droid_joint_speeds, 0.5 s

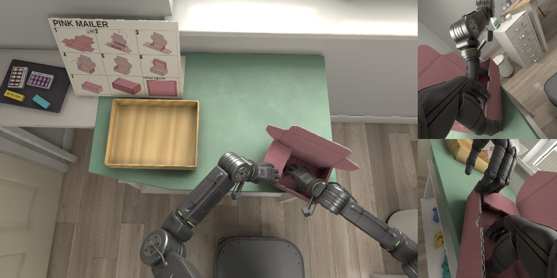R joints 20 28 -55 106 17 -59 26, 435 -38 795, 1 1 -100, 84 55 1, 48, tips 6 13 104, 18 73 105, 3 74 105, -11 74 102, -23 74 92. L joints 28 36 -46 101 76 -68 -52, 427 80 854, 1 -8 -100, 0 100 -8, 42, tips 13 -11 105, 18 -68 105, 5 -64 103, -10 -71 102, -23 -69 92. Torso joints 776. Base. Camera 282 252 1829, 28 1 -96, 2 -100 0

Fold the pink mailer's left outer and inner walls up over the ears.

[0.01, -0.01, 0.00, -0.01, 0.01, -0.01, 0.00, 0.34, 0.000, 0.000, 0.000, 0.000, 0.000, 0.000, 0.000, 0.000, 0.000, 0.000, 0.000, 0.000, 0.000, 0.000, 0.000, -0.04, -0.04, -0.03, -0.15, -0.01, 0.08, -0.14, 0.62, -0.002, -0.013, 0.000, 0.000, 0.018, 0.000, 0.001, 0.002, 0.000, 0.000, 0.018, -0.002, 0.000, 0.020, 0.000, -0.002, 0.000, 0.000, -0.002]
